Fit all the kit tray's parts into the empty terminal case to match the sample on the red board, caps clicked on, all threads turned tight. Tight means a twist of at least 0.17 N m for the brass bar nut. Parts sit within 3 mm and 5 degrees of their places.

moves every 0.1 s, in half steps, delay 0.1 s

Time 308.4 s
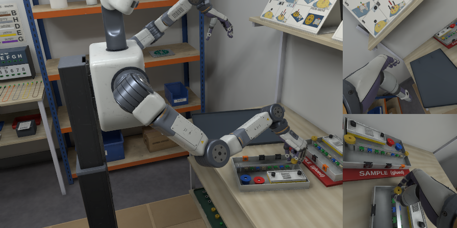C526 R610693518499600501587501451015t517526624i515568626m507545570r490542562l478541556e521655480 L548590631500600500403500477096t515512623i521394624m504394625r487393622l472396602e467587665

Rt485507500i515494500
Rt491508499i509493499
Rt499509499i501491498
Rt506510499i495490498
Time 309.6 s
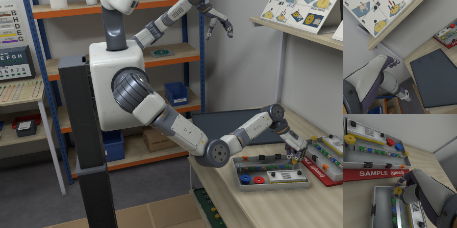C526 R610693518499600501587501451006t506532624i523562626m507545570r490542562l478541556e521655480 L549590631500600500403500477096t515512623i521394624m504394625r487393622l472396602e467587665

Rt510510497
Rt508511497i498490497
Rt504499500i498501500
Rt503496500i499504500
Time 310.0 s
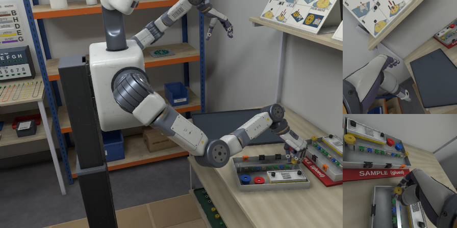C526 R610693518499600501587501451009t515530624i516564626m507545570r490542562l478541556e521655480 L549590631500600500403500477096t515512623i521394624m504394625r487393622l472396602e467587665

Rt501496500i500504500
Rt495497500i505503500
Rt488501500i511499500
Rt484506500i514495500
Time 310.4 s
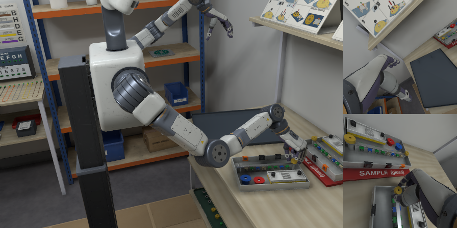C526 R609693518499600501587501451015t517526624i516568626m507545570r490542562l478541556e521655480 L549590631500600500403500477096t515512623i521394624m504394625r487393622l472396602e467587665

Rt487508500i511492500
Rt495509499i504492499
Rt504510499i498490498
Rt508510499i494490498
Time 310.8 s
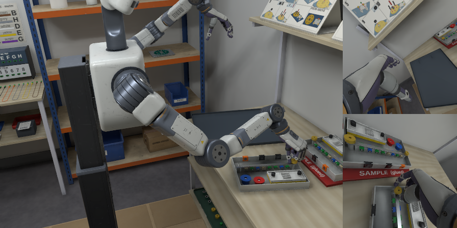C526 R609693518499600501587501451005t500533624i531561626m507545570r490542562l478541556e521655480 L549590631500600500403500477096t515512623i521394624m504394625r487393622l472396602e467587665

Rt509507500
Ri495493498
Rt509506499i495493497
Rt510506498i494494497
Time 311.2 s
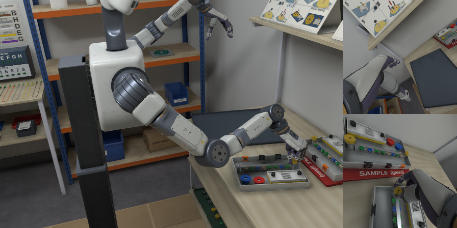C526 R610693518499600501587501451002t503535625i528559626m507545570r490542562l478541556e521655480 L548590631500600500403500477096t515512623i521394624m504394625r487393622l472396602e467587665

Rt512506498i494494497
Rt512507498i494493497
Rt512508497i494492497
Rt511509497i495491497
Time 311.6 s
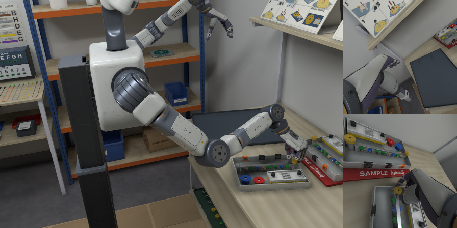C526 R610693518499600501587501451007t508531625i522562626m507545570r490542562l478541556e521655480 L549590631500600500403500477096t515512623i521394624m504394625r487393622l472396602e467587665

Rt509510497
Rt504500500i497500500
Rt502497500i498503500
Rt501496500i498504500
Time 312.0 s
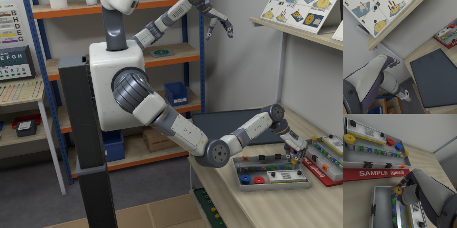C526 R610693518499600501587501451011t517529625i515565626m507545570r490542562l478541556e521655480 L549590631500600500403500477096t515512623i521394624m504394625r487393622l472396602e467587665

Rt497497499i502503499
Rt491500500i509501500
Rt485504500i514497500
Rt485507500i514493500
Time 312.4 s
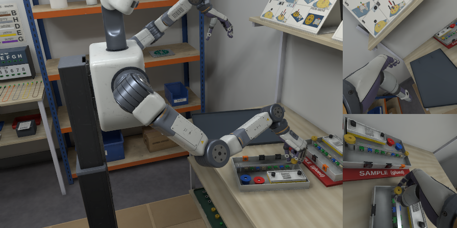C526 R609693518499600501587501451015t514526624i518568625m507545570r490542562l478541556e521655480 L549590631500600500403500477096t515512623i521394624m504394625r487393622l472396602e467587665

Rt492508499i507492499
Rt501509499i500491498
Rt507510499i495490498
Rt508510499i494490498
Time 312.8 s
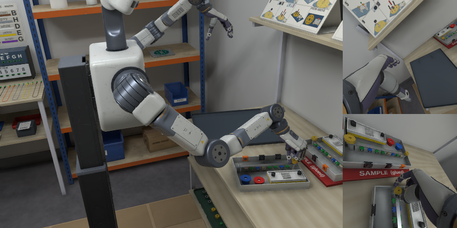C526 R609693518499600501587501451002t502535624i530559625m507545570r490542562l478541556e521655480 L549590631500600500403500477096t515512623i521394624m504394625r487393622l472396602e467587665

Rt509506500i495493499
Rt509506499i495494498
Rt510506499i495494497
Rt510506498i494494497
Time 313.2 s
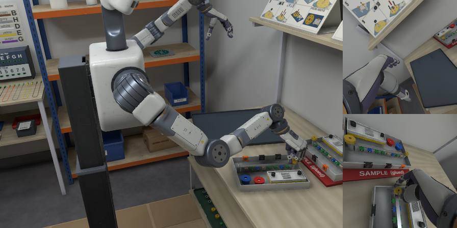C526 R610693518499600501587501451002t503535624i527559626m507545570r490542562l478541556e521655480 L548590631500600500403500477096t515512623i521394624m504394625r487393622l472396602e467587665

Rt512507498i494493497
Rt512508497i494493497
Rt511509497i494492497
Rt510510497
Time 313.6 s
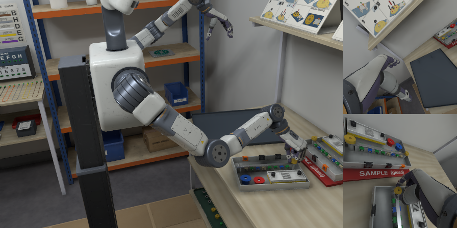C526 R610693518499600501587501451008t509531625i521563626m507545570r490542562l478541556e521655480 L549590631500600500403500477096t515512623i521394624m504394625r487393622l472396602e467587665

hold
Rt504498500i498502500
Rt502496500i498504500
Rt499496500i500504500
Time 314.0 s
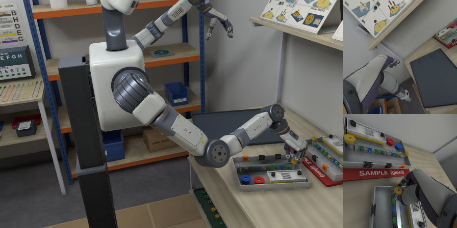C526 R610693518499600501587501451010t516530625i516564626m507545570r490542562l478541556e521655480 L549590631500600500403500477096t515512623i521394624m504394625r487393622l472396602e467587665

Rt493498500i506502500
Rt487502500i512498500
Rt485506500i515494500
Rt489508500i510493500
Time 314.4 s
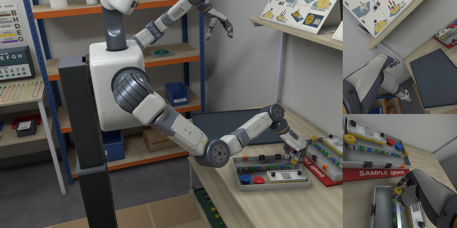C526 R609693518499600501587501451015t511526625i521568626m507545570r490542562l478541556e521655480 L549590631500600500403500477096t515512623i521394624m504394625r487393622l472396602e467587665

Rt497509499i503492499
Rt505510499i496490498
Rt508510498i494489497
Rt509506499i495493498
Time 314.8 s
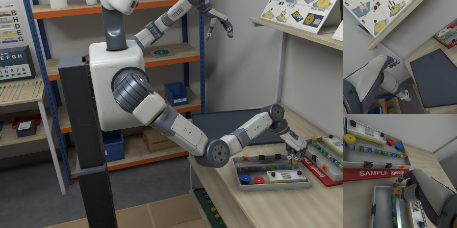C526 R609693518499600501587501451001t502535624i530559625m507545570r490542562l478541556e521655480 L549590631500600500403500477096t515512623i521394624m504394625r487393622l472396602e467587665

Rt509506499
Rt509506499i495494497
Rt510506498i494494497
Rt511506498i493494497
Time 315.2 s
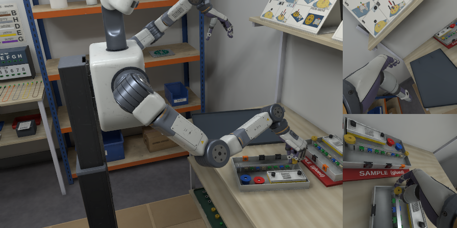C526 R610693518499600501587501451003t504534624i526560626m507545570r490542562l478541556e521655480 L549590631500600500403500477096t515512623i521394624m504394625r487393622l472396602e467587665

Rt512507498i494493497
Rt511508497i494492497
Rt510510497i495491497
Rt509511497
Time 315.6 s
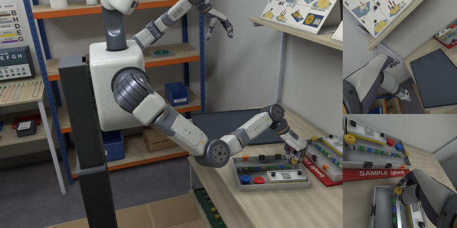C526 R610693518499600501587501451009t512530624i518564626m507545570r490542562l478541556e521655480 L549590631500600500403500477096t515512623i521394624m504394625r487393622l472396602e467587665

Rt504500500i498501500
Rt502497500i499504500
Rt501496500
Rt496497500i504503500
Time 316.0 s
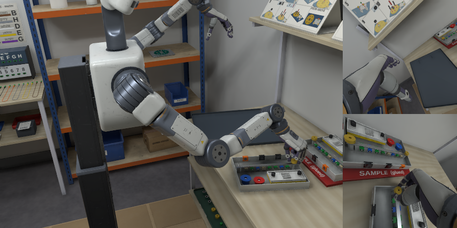C526 R609693518499600501587501451013t517528624i515567625m507545570r490542562l478541556e521655480 L548590631500600500403500477096t515512623i521394624m504394625r487393622l472396602e467587665

Rt489500500i510500500
Rt485505500i515496500
Rt486507500i513493500
Rt494508499i506492499
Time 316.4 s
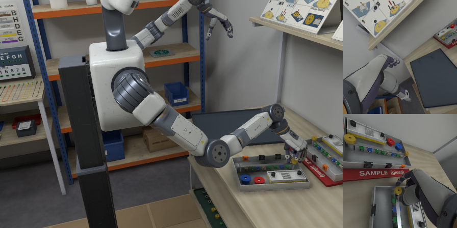C526 R610693518499600501587501451012t505529625i527566626m507545570r490542562l478541556e521655480 L549590631500600500403500477096t515512623i521394624m504394625r487393622l472396602e467587665

Rt502510499i498491499
Rt508511499i494489498
Rt509507500i494492498
hold
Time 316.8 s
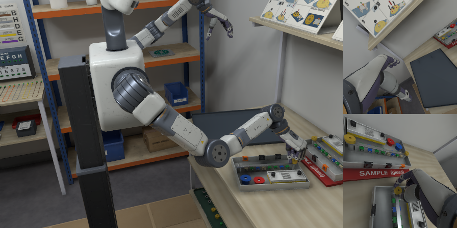C526 R609693518499600501587501451001t503535625i528559626m507545570r490542562l478541556e521655480 L548590631500600500403500477096t515512623i521394624m504394625r487393622l472396602e467587665

Rt509506499i495494498
Rt510506498i495494497
Rt511506498i494494497
Rt512507498i494493497
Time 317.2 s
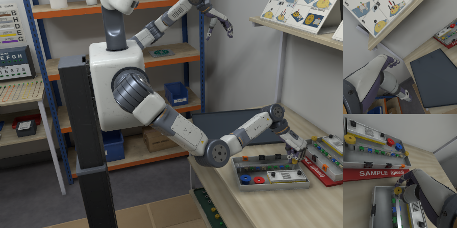C526 R610693518499600501587501451004t505533624i525561626m507545570r490542562l478541556e521655480 L549590631500600500403500477096t515512623i521394624m504394625r487393622l472396602e467587665

Rt512508497i494492497
Rt511509497i494491497
Rt510510497
Rt505500500i497500500
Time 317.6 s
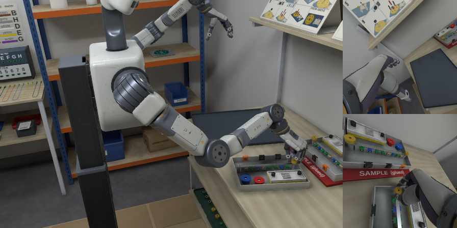C526 R610693518499600501587501451009t513530624i517564626m507545570r490542562l478541556e521655480 L549590631500600500403500477096t515512623i521394624m504394625r487393622l472396602e467587665

Rt503498500i499503500
Rt502496500i499504500
Rt498497499i501503499
Rt492499500i507501500
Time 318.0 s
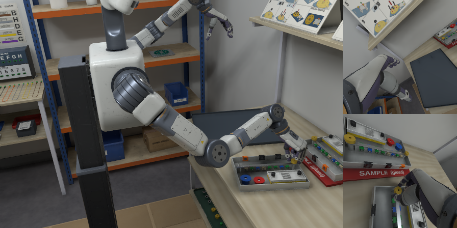C526 R609693518499600501587501451014t517527625i515567626m507545570r490542562l478541556e521655480 L548590631500600500403500477096t515512623i521394624m504394625r487393622l472396602e467587665

Rt486503500i513497500
Rt485507500i515494500
Rt490508500i509493500
Rt499509499i501492499
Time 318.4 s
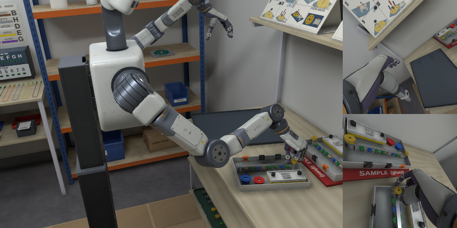C526 R609693518499600501587501451009t502530625i530564626m507545570r490542562l478541556e521655480 L549590631500600500403500477096t515512623i521394624m504394625r487393622l472396602e467587665

Rt506510499i495490498
Rt509510498i494489497
Rt509506500i495493498
Rt509506499
Ri495494498
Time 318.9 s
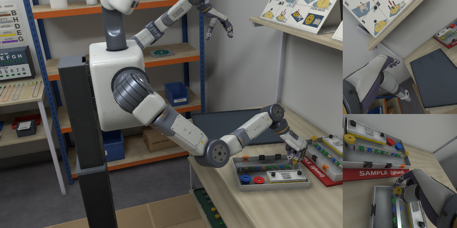C526 R609693518499600501587501451001t503535624i528559626m507545570r490542562l478541556e521655480 L549590631500600500403500477096t515512623i521394624m504394625r487393622l472396602e467587665

Rt510506498i494494497
Rt511506498i493494497
Rt512507498i493493497
Rt512508497i494492497
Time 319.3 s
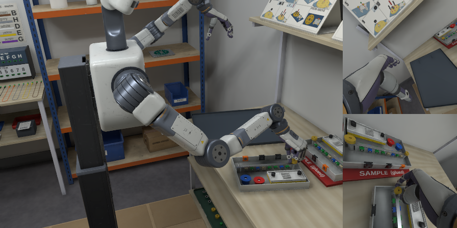C526 R610693518499600501587501451006t506532624i523562626m507545570r490542562l478541556e521655480 L549590631500600500403500477096t515512623i521394624m504394625r487393622l472396602e467587665

Rt511510497i496491497
hold
Rt503499500i498501500
Rt502496500i499504500
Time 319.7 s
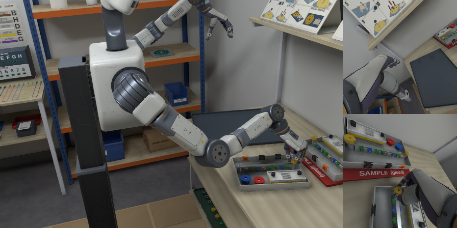C526 R610693518499600501587501451009t516530625i516564626m507545570r490542562l478541556e521655480 L549590631500600500403500477096t515512623i521394624m504394625r487393622l472396602e467587665

Rt500496500i499504500
Rt495497500i505503500
Rt488501500i511499500
Rt485506500i515495500
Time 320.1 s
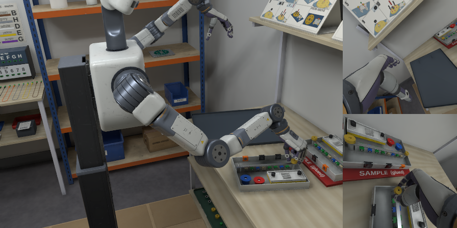C526 R609693518499600501587501451015t516526625i516568626m507545570r490542562l478541556e521655480 L549590631500600500403500477096t515512623i521394624m504394625r487393622l472396602e467587665

Rt488508500i512492500
Rt495509499i504492499
Rt503510499i497490498
Rt508510498i494490497
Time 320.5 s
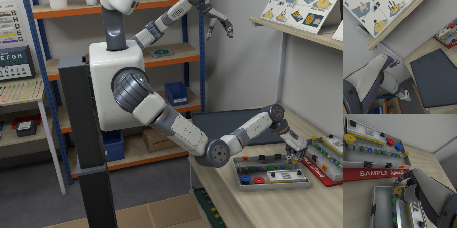C526 R609693518499600501587501451003t501534624i530560625m507545570r490542562l478541556e521655480 L549590631500600500403500477096t515512623i521394624m504394625r487393622l472396602e467587665

Rt509507499
Rt509506499i495493498
Rt509506499i495494498
Rt510506499i494494498
